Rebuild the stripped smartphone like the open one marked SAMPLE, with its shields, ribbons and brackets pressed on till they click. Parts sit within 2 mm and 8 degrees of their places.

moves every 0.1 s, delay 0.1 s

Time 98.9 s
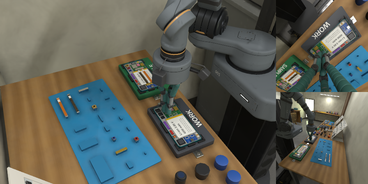C542 R522652396500600499541499409002e545537432

R492490501
R482493502501499500525
R469496504
R457499505500498500500
R446500506
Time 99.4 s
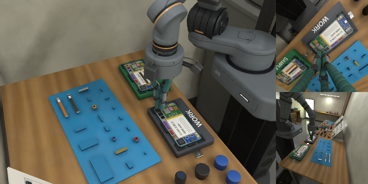C542 R513648397500600500543500410009e540538432

R440500507500497501500
R435501508500497501500
R434502508500497501500
R439505507500497502500
R448508506500497502500
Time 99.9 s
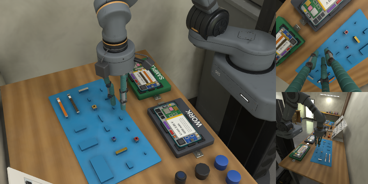C542 R479648400501600500547499412027e520546427

R465512504
R481515502
R492512500
R498508499
hold
